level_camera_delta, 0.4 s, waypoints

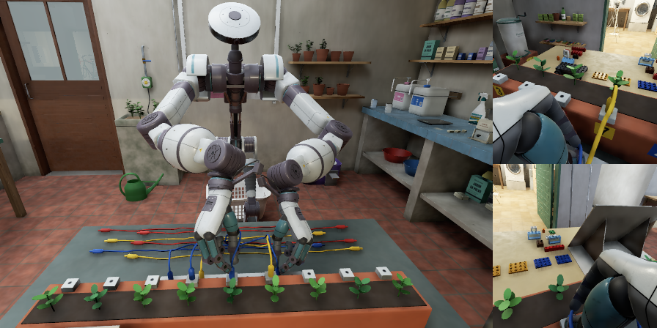R -39 440 455, 31 93 -19, -60 4 -80, 0, tips 21 43 153, 24 72 154, 9 55 92. L 95 518 530, -40 87 -28, -68 -8 73, 0, tips 21 -44 153, 24 -73 155, 9 -54 92. Base. Camera 602, 0 39 92, 100 0 0

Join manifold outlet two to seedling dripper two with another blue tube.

R500501501500500500504t501497500i499503500m500500500 L500501501500500501504t500503500i500498500m500500500 B500500500
